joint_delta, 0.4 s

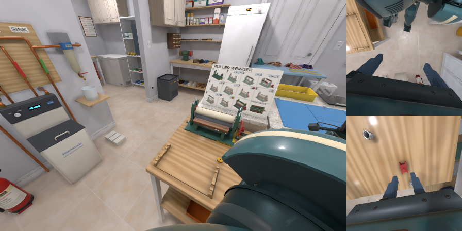R joints 70 142 -102 86 -72 67 -83, -54 -691 97, 0 -1 -100, 38 -93 1, 34. L joints 153 38 -101 113 -34 98 -106, 260 124 418, 0 0 -100, 0 100 0, 110. Torso joints 385. Base. Head -39 34. Camera 98 -55 511, 64 -51 -57, -62 -78 0

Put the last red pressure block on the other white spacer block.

R551478428491468449505500 B500500500
